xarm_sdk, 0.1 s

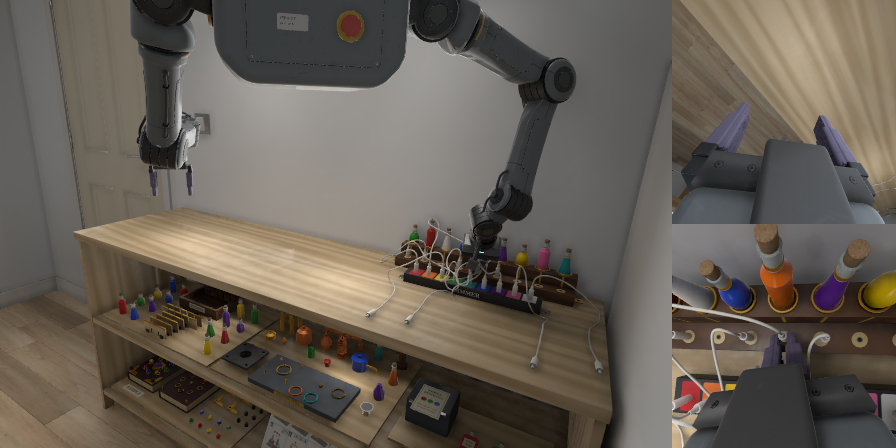R 167 -526 53, 49 -32 -81, -55 -84 0, 10. L 544 347 206, 0 0 -100, 0 -100 0, 94. Base. Camera -800 120 479, 94 -21 -28, -21 -98 3
right.set_servo_cartesian([167.1, -526.2, 52.9, 180.0, -36.1, -33.0])
right.set_gripper_position(95)
left.set_servo_cartesian([544.0, 346.6, 206.0, 180.0, 0.0, 0.0])
left.set_gripper_position(850)
base.move(0.0, 0.0, 0.0)

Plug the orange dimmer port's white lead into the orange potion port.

right.set_servo_cartesian([165.6, -525.1, 45.4, 180.1, -35.9, -30.1])
right.set_gripper_position(4)
left.set_servo_cartesian([544.1, 347.3, 206.0, 180.0, 0.0, 0.0])
base.move(0.1, 0.0, 0.0)
